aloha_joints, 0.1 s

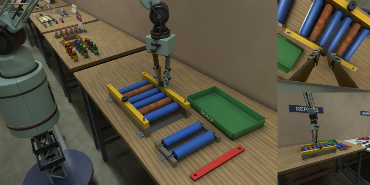R joints 35 43 107 0 30 122, 641 -430 112, 0 0 -100, -38 93 0, 30. Torso joints 244. Base. Camera 71 -1301 715, 37 76 -54, 86 -49 -10
[0.614, 0.751, 1.871, 0.004, 0.523, 2.136, 0.17, 0.244, 0.000, 0.000, 0.000]

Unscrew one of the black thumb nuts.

[0.614, 0.750, 1.871, 0.001, 0.525, 1.790, 0.12, 0.244, 0.000, 0.000, 0.000]
